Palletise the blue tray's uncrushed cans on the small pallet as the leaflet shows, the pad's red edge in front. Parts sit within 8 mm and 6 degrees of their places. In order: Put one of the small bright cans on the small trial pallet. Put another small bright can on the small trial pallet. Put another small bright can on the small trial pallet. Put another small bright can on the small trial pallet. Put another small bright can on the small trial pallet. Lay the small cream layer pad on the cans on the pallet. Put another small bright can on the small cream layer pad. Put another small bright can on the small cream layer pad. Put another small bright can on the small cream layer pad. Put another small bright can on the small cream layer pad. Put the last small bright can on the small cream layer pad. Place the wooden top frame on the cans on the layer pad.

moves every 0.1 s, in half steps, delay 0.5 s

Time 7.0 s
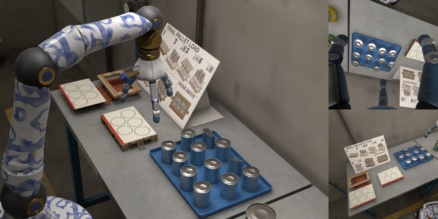C533 R497673531501600500475500597142t500418647i571541647m429541647e436618477

hold
B500502501
B502509504
B503518508
B505527513
B506534517
B507541520
B508546522
B509552524
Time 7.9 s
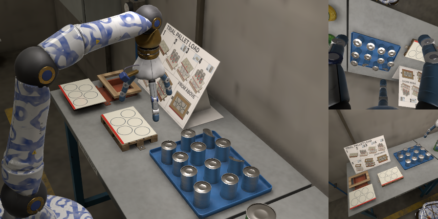C533 R496673536501600501473500596142t500418647i571541647m429541647e436618482

B509555525
B509556526
B509555526
B509553525
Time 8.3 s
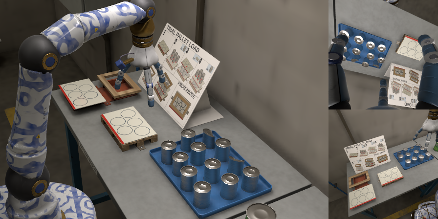C533 R490673558501600501468500595142t500418647i571541647m429541647e433618500

B509550524
B508545521
B507539518
B505531515
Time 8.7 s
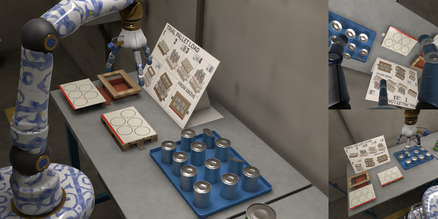C533 R479673588501600501461500592142t500418647i571541647m429541647e427618525

B504523511
B502513506
hold
hold
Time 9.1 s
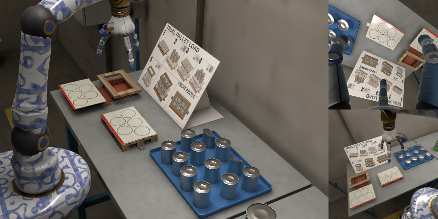C533 R469673612501600500455500589142t500418647i571541647m429541647e421618546

hold
hold
R521506485t500504500i497498500m503498500
R544514466t500509500i492495500m508495500
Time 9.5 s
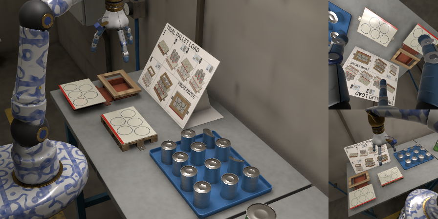C533 R465673619501600500453500588142t500418647i571541647m429541647e418618553

R564522452500502497500t500512500i490494500m510494500
R575526444t500510500i491495500m509495500
R582528439499502496500t500508500i491495500m509495500
R582528439499504496500t500506500i491495500m509495500
